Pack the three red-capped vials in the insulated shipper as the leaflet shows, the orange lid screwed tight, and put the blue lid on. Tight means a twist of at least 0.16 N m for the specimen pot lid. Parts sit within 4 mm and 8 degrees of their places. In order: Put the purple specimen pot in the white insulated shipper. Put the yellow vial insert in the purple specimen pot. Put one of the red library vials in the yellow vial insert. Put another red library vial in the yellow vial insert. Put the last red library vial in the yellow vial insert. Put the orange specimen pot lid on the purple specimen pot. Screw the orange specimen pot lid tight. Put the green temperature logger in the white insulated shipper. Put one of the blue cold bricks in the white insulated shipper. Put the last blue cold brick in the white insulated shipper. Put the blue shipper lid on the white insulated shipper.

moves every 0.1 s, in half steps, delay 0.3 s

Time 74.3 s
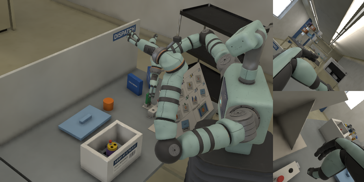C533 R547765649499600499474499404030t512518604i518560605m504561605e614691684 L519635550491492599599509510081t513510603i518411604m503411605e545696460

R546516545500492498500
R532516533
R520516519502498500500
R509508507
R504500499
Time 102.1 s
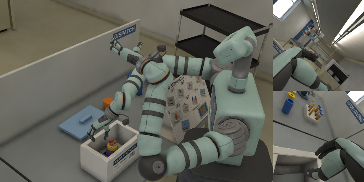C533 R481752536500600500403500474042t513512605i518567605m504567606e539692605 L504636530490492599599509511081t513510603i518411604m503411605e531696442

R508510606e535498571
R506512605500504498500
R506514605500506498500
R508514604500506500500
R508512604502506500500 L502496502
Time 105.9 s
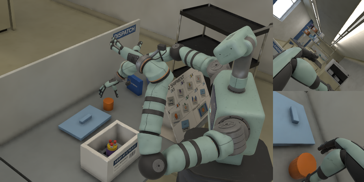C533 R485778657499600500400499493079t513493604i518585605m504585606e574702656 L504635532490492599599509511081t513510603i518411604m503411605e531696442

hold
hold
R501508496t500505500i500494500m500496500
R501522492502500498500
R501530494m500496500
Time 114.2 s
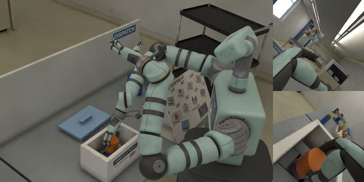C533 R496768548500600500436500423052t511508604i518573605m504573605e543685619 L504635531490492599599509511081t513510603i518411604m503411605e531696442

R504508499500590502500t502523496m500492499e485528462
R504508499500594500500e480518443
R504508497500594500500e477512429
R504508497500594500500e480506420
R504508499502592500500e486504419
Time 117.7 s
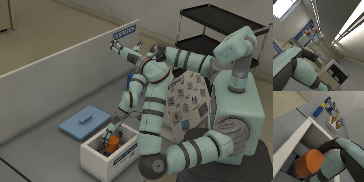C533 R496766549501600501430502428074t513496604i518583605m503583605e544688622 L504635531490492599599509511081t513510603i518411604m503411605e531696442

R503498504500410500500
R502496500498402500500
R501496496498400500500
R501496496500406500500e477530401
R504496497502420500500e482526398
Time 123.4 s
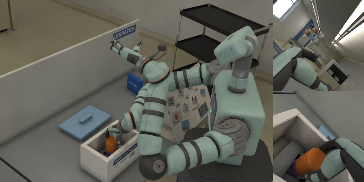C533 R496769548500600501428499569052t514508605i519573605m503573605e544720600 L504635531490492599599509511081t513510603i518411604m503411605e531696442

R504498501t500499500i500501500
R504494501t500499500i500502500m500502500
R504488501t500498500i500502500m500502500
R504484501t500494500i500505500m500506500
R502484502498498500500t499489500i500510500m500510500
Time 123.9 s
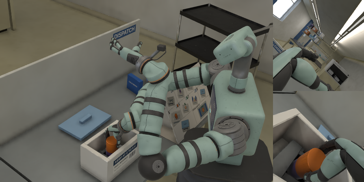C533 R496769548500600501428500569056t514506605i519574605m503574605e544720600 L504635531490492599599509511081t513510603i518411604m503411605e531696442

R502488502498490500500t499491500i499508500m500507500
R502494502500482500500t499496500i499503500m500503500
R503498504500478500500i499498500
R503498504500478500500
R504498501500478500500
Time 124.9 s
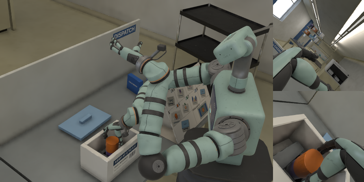C533 R496766548500600500413500549075t513496605i518582605m503583605e545720606 L504635531490492599599509511081t513510603i518411604m503411605e531696442

hold
hold
R502502500t500502500i500497500m500497500
R500508500498500500500t500504500i500495500m500495500
R500508500m500495500
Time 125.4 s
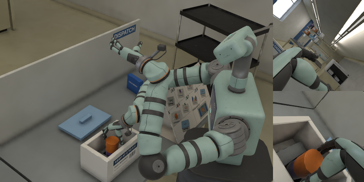C533 R496766549500600501408500540075t513496605i518582605m503583605e545720609 L504635531490492599599509511081t513510603i518411604m503411605e531696442

R502506502t500503500i500496500m500495500
R502502502t500503500i500495500m500495500
Rt500503500i500495500m500495500
Rt500503500i500495500m500495500
Rt500503500i500495500m500495500
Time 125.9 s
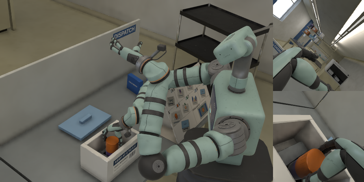C533 R496768548500600500408500540065t513500605i518577605m503578605e545721609 L504635531490492599599509511081t513510603i518411604m503411605e531696442

Rt500503500i500501500m500495500
Rt500498500m500495500
Rt500508500i500494500m500498500
R504498501500504500500t501519499i500486499m500494499
R504504501500514500500t501529496i500481497m500492498
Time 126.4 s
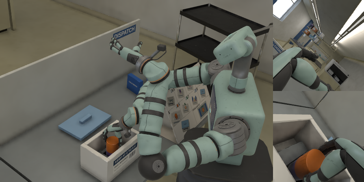C533 R495768548500600500408500540056t513503605i518572605m504571605e546721609 L504635531490492599599509511081t513510603i518411604m503411605e531696442

R502510500500528500500t501527497i499483498m500491498
R502508500500552500500t502528496i499481497m500489498
R504506499500570500500
R504506497500558500500
R501502492498540502500e535580435
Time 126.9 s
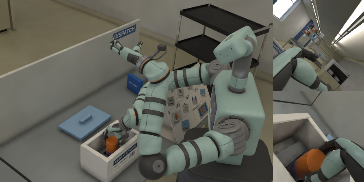C533 R495769548500600500413500550052t512506605i518570605m503571605e545722606 L504635531490492599599509511081t513510603i518411604m503411605e531696442

R502504498498534502500e573632408
R501494504500500500500
hold
hold
hold
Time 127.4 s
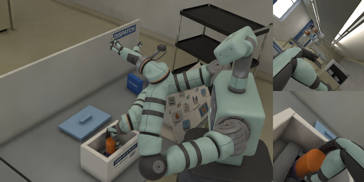C533 R495769547499600500438500578052t512506605i518570605m503571605e544723596 L504635531490492599599509511081t513510603i518411604m503411605e531696442

hold
hold
R502496502
hold
hold
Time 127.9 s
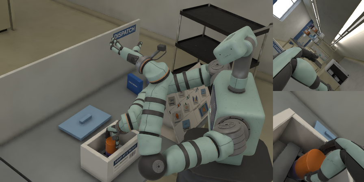C533 R495768548500600500438500578052t513505605i518570605m503570605e544723596 L504635531490492599599509511081t513510603i518411604m503411605e531696442

hold
hold
hold
hold
hold
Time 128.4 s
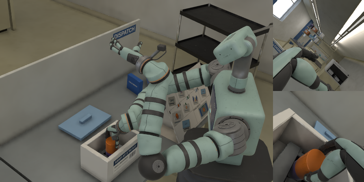C533 R495768548500600500438500578052t513505605i518570605m503570605e544723596 L504635531490492599599509511081t513510603i518411604m503411605e531696442

Re489470504
Re476434504
Re475420498
Re480418491
Re485420482
Re490422477
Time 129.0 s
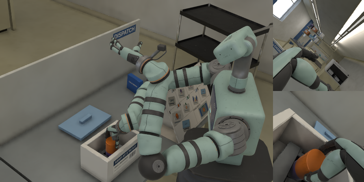C533 R495769548499600500438500578052t513505605i518570605m503570605e542715596 L504635531490492599599509511081t513510603i518411604m503411605e531696442

Re493434471
hold
hold
hold
hold
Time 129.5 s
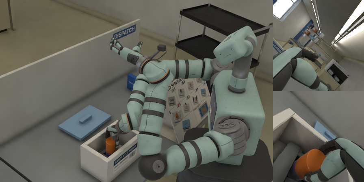C533 R495768548499600500438500578052t513505605i518570605m503570605e538694591 L504635531490492599599509511081t513510603i518411604m503411605e531696442

hold
hold
hold
hold
hold
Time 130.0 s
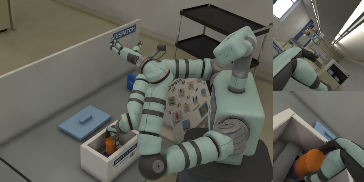C533 R495768548500600500438500578052t513505605i518570605m503570605e538693591 L504635531490492599599509511081t513510603i518411604m503411605e531696442

R506496501t501517499i499488499m501493499
R509496503t500503500i500498500m500499500
R505494503t500499500i500501500m500501500
Rt500499500i500502500m500502500
R504492501t500499500i500502500m500502500
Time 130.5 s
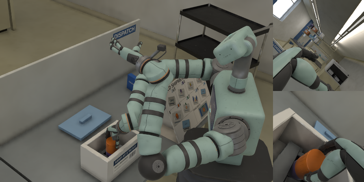C533 R495768548500600500438500578053t513505605i518570605m503570605e538693591 L504635531490492599599509511081t513510603i518411604m503411605e531696442

R504488501t500498500i500502500m500503500
R502486502t500493500i500509500m500509500
R502486502500498500500t500493500i500510500m500510500
R502490502500486500500t500496500i500507500
R502496502500470500500
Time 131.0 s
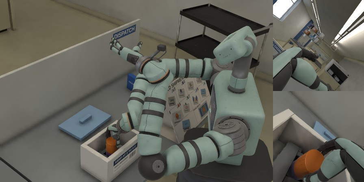C533 R496767548500600500438500578060t513502605i518574605m503574605e538692591 L504635531490492599599509511081t513510603i518411604m503411605e531696442

R503498504500440500500
R503496504500414500500e509508578
R505498503500402500500
R505498503500400500500e521510586
R503496504498400500500
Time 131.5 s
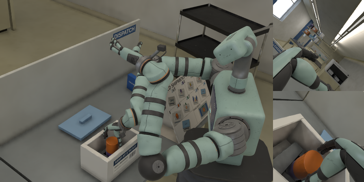C533 R496766548500600500414500552074t513496605i518583605m503583605e538692598 L504635531490492599599509511081t513510603i518411604m503411605e531696442

R500498502498398500500e524498567
R502500502500398500500
R502498502500402500500e509462519
R500496502498416498500
R496492501498430500500e500500500
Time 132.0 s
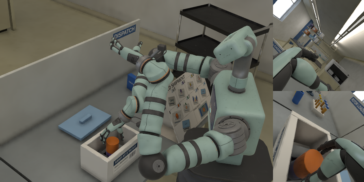C533 R496766548500600501409501459074t513496605i518583605m503583605e543693620 L504635531490492599599509511081t513510603i518411604m503411605e531696442

R496494499498434502500e507566517
R500498502500422500500
R503498504500406500500
R502496500498400500500
R502496498498400500500
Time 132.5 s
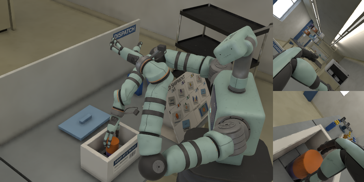C533 R495766548499600501462501407074t513496605i518583605m503583605e545693623 L504635531490492599599509511081t513510603i518411604m503411605e531696442

R504496497500410500500
R503496495502428502500e483520412
R504498497502458502500
R506498501502484500500
R505496503
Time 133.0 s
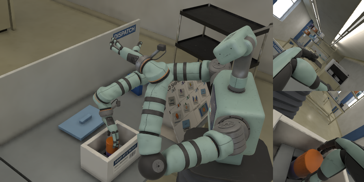C533 R495765548500600499548499412074t513496605i518583605m503583605e542708609 L504635531490492599599509511081t513510603i518411604m503411605e531696442

hold
Rt500501500i500498500m500498500
R502504502502500502500t500504500i500495500m500495500
R504512501504500501500
R504510501t500503500i500495500m500495500e503516491
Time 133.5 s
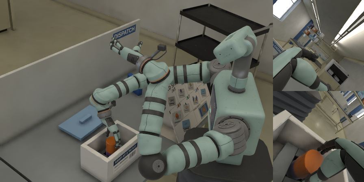C533 R495766548500600499559499419074t513496605i518583605m503583605e541710601 L504635531490492599599509511081t513510603i518411604m503411605e531696442

R504506501t499503500i500495500m500495500e503518491
Rt499503500i500495500m500495500
Ri499500500m500495500
Rt500503500i500502500m500495500
Rm500499500
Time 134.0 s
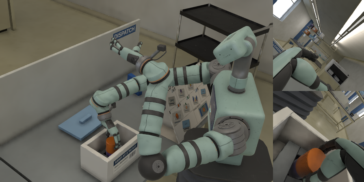C533 R495768548499600501559501419062t513501605i518575605m503576605e541713601 L504635531490492599599509511081t513510603i518411604m503411605e531696442

Rt500503500m500501500
Rm500501500
Rt500503500
R502498502500502500500
R502502502500514500500t500499500
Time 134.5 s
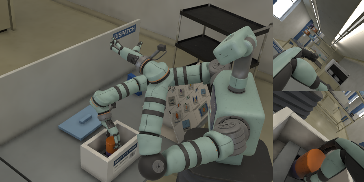C533 R495768548499600501559501419058t513504605i518576605m503574605e541713600 L504635531490492599599509511081t513510603i518411604m503411605e531696442

R504508501500528500500t500507500i500494501m500496500
R504506501498558502500t501518498i499487500m500493499
R505502503498588502500t502528496i499481499m500490499
R505500505498602502500
R503500504498606502500t502527495i500481498m501489498
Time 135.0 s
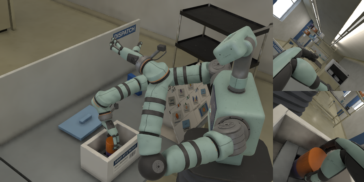C533 R495770548499600502544502410055t512506605i518574606m503573605e542714604 L504635531490492599599509511081t513510603i518411604m503411605e531696442

R504500501498602500500
R506500501498596500500
R506502499498596500500e508508509
R504500497498602502500
R504500499498606502500
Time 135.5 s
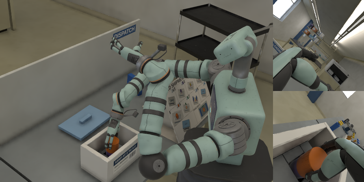C533 R496770549500600502452502412052t512508605i519573606m504572605e548710625 L504635531490492599599509511081t513510603i518411604m503411605e531696442

R502500500498606502500
R502500500500606502500t505527495i498482498
R502500500502606502500
R502500498503594504500
R502500498503578504500
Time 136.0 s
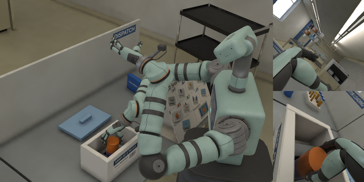C533 R496770548501600500400501491052t511508605i519573606m504572605e548715621 L504635531490492599599509511081t513510603i518411604m503411605e531696442

R502498500502550502500e490500453
R502498502502520502500
hold
hold
hold
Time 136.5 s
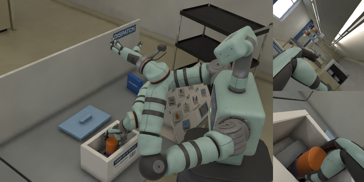C533 R496770548499600500418499557052t513508605i518573606m504572605e544719604 L504635531490492599599509511081t513510603i518411604m503411605e531696442

hold
hold
hold
hold
hold
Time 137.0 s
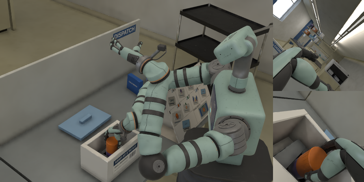C533 R496770548499600501418499557052t514508605i518573606m504572605e544719603 L504635531490492599599509511081t513510603i518411604m503411605e531696442

hold
hold
Rt501527495m500490499
hold
hold
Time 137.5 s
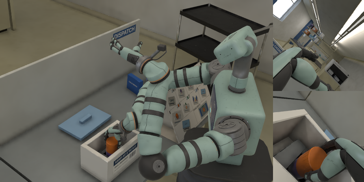C533 R496770548499600501418499557052t514508605i518573606m504572605e544719603 L504635531490492599599509511081t513510603i518411604m503411605e531696442

hold
Re489470496
R502500500e476432492
Re475414486
Re480414477
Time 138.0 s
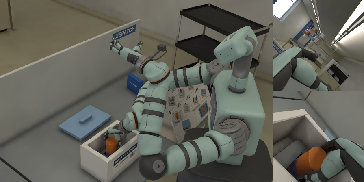C533 R496770548499600501418499557052t513508605i518573606m503572605e544719603 L504635531490492599599509511081t513510603i518411604m503411605e531696442

Re486414468
Re491418461
Re496428456
R502498502
Re500488488
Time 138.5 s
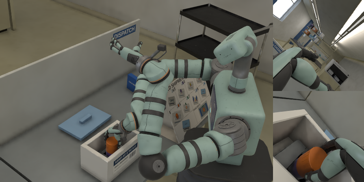C533 R496770548499600501418499557052t513508605i518573606m503572605e538697599 L504635531490492599599509511081t513510603i518411604m503411605e531696442

hold
hold
R502500502
R502500502
hold
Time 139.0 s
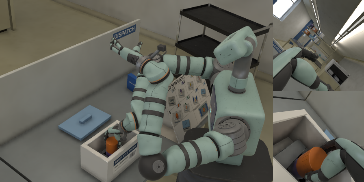C533 R496770548499600501418499557052t513508605i518573606m503572605e538686593 L504635531490492599599509511081t513510603i518411604m503411605e531696442

hold
R502500502500500500500t500514499i500491500m500495500
R500500502500500498500t500499500i500499500m500499500
R500498502i500501500m500501500
R502496502t500499500i500502500m500502500
R504490499t500499500i500502500m500503500
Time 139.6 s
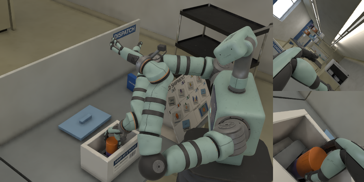C533 R496770548500600500418500557053t513508605i518573606m503572606e538686593 L504635531490492599599509511081t513510603i518411604m503411605e531696442

R504484499t500498500i500503500m500503500
R502478502t500491500i500508500m500508500
R502476502500498500500t500491500i500509500
R502482502500486500500i500506500
R502492502500470500500i500500499m501502500
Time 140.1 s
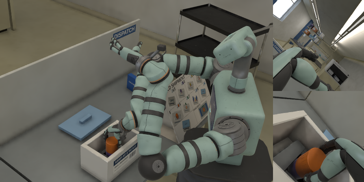C533 R496769548500600501418500557059t513504605i518577606m503576606e538685593 L504635531490492599599509511081t513510603i518411604m503411605e531696442

R503498504500440500500
R501498504498414500500
R503498504498402498500e516512582
R503498506500400500500
R503498504498398500500
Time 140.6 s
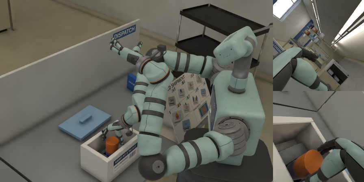C533 R496766548500600501403500525074t512496605i518582605m504582606e539684601 L504635531490492599599509511081t513510603i518411604m503411605e531696442

R504498501498402498500e513476530
R502496500498424498500
R500496500498446500500e495452470
R498496500500456500500e497478482
R498496500500458502500
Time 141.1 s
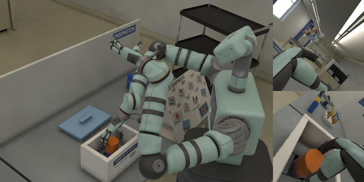C533 R496766549501600501422501438074t512496605i518583605m504582606e543683618 L504635532490492599599509511081t513510603i518411604m503411605e531696442

R502498500500448500500
R503496504500426500500
R503496506498410498500
R502498502498404498500
R504498497498404500500
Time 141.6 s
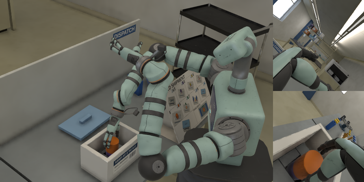C533 R495766548500600502460502408074t512496605i518583605m504582606e543686619 L504635531490492599599509511081t513510603i518411604m503411605e531696442

R503496495500416500500e484540422
R504496497500436500500e489532425
R506498499500466502500
R504498501502490502500
hold
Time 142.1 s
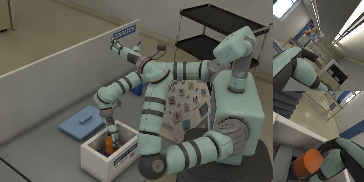C533 R495766548501600499542499409074t512496605i518583605m504582606e542707610 L504635531490492599599509511081t513510603i518411604m503411605e531696442

hold
hold
R504506499t500501500i500497501
R504512497t500505500i500493501m500496500e503516491
R504508499e503518491
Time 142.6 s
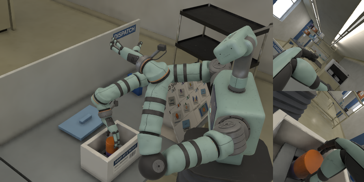C533 R495766548500600500550500414074t512496605i518583605m504582606e541709605 L504635531490492599599509511081t513510603i518411604m503411605e531696442

R504504501t500504500i500496500m500496500e503514493
Rt500504500i500497500m500496500
Rt500504500i500497500m500495500
Rt500504500i500496500
Rt500504500m500495500
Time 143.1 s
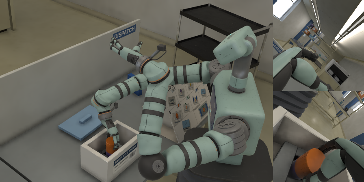C533 R495769548500600500550500413064t513501605i518576606m504578606e542712604 L504635531490492599599509511081t513510603i518411604m503411605e531696442

R502498502t500504500i500501500m500495500
Rt500499500m500495500
Rt500506500i500496500m500498499
Rt501521498i499486499m500493498
Rt502535493i499478497m500489497
Rt503537491i499477496m500487497
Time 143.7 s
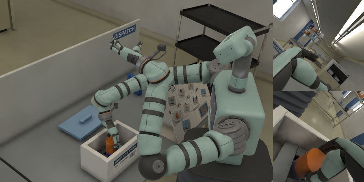C533 R495769548500600500550500414056t513504605i518574606m504572606e542712604 L504635531490492599599509511081t513510603i518411604m503411605e531696442

Rt503538490i499475495m500485497
hold
R502502502
R502510502500502502500
R504516501500514500500
R503520504500530500500
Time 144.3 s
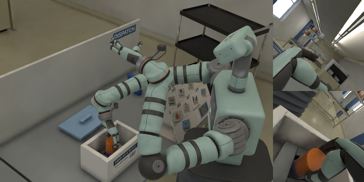C533 R495769548500600500550500414051t513508605i517572605m503571605e542712604 L504635531490492599599509511081t513510603i518411604m503411605e531696442

R501520504502556500500
R503520504502582500500
R503520506500592500500
R503518506498592500500e519476562
R503518506500590500500
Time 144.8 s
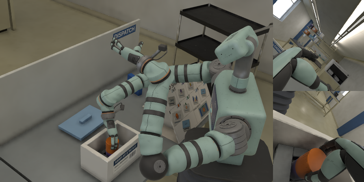C533 R495770548499600501519502402051t512506604i517571605m503570604e544713611 L505635531490492599599509511081t513510603i518411604m503411605e531696442

R505518505500586498500
R507518505500584498500
R507518503500586500500
R505518503500592500500
R505518503500594500500
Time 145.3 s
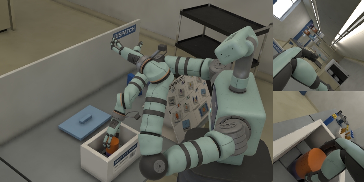C533 R495770548500600501439501421051t512507604i517571605m503570604e546704625 L505635531490492599599509511081t513510603i518411604m503411605e531696442

R504518501500594500500
R504516501500594500500
R504516501500594500500
R504516501502594500500
R504516501502586500500e485510423
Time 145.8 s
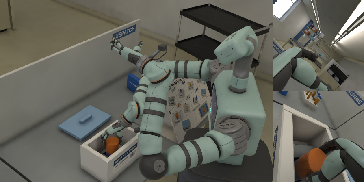C533 R496770548500600500400500496051t509507604i517571605m503571604e545708619 L505635531490492599599509511081t513510603i518411604m503411605e531696442

R504516499500576500500
R504516501500550500500
R504516501502522500500
hold
hold
